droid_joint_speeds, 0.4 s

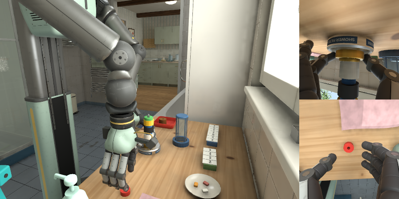R joints 75 38 -118 69 -51 1 -146, 549 -335 62, 0 0 -100, 0 -100 0, 53, tips 0 -36 145, 23 34 146, 0 35 147, -23 33 146. L joints 43 12 -113 76 25 -46 -16, 512 -88 35, 70 -34 -63, 43 90 0, 52, tips 0 37 144, 23 -78 145, 0 -33 146, -23 -78 145. Torso joints 902. Base. Camera 773 -702 385, -36 90 -25, 93 38 0

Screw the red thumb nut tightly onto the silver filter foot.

[-0.04, -0.03, -0.01, -0.06, 0.03, 0.01, -0.01, 0.58, 0.000, 0.000, 0.000, 0.000, 0.000, 0.000, 0.000, 0.000, 0.000, 0.000, 0.000, 0.000, 0.00, 0.00, 0.00, 0.00, 0.00, 0.00, 0.00, 0.70, 0.000, 0.000, 0.000, 0.000, 0.000, 0.000, 0.000, 0.000, 0.000, 0.000, 0.000, 0.000, 0.000, 0.000, 0.000, 0.000]
